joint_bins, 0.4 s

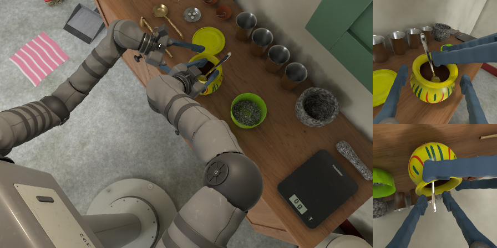R joints 104 -9 -127 88 -153 68 -74, 638 138 939, 77 13 -62, -5 99 14, 37. L joints 19 20 0 95 -134 85 -76, 624 183 904, 51 -75 -42, -83 -56 0, 124. Camera 311 -148 1772, 18 22 -96, 76 -65 -1

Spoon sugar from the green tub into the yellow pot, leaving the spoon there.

159 142 137 177 133 149 135 116 116 148 150 149 141 148 129 255
